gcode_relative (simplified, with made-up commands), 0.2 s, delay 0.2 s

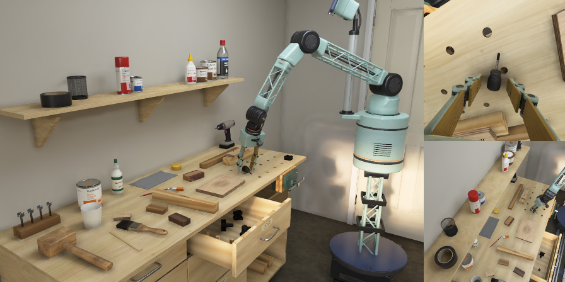R -440 758 934, 24 20 -95, -65 76 0, 66. Base. Camera -2449 333 1646, 92 29 -26, 30 -95 -1

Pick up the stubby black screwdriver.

G91 G1 X-0.1 Y-0.1 Z-0.4 A0.0 B0.0 C0.0 S25.7
